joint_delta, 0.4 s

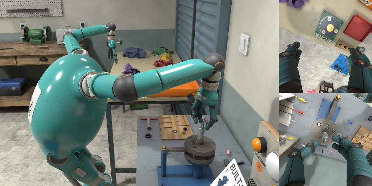R joints 118 116 -86 84 -71 102 83, 381 -583 259, -3 8 -100, -4 100 8, 34, tips 0 -26 146, 12 25 147, -12 25 147. L joints 125 122 -87 109 -73 99 -75, 362 499 252, 1 0 -100, 0 -100 0, 126, tips 0 75 145, 12 -74 147, -12 -74 147. Torso joints 399. Base. Camera -145 -1251 726, 35 86 -38, 92 -39 -2

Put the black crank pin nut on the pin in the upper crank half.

R506495518489496525501499t500500500i500500500m500500500 B500500500
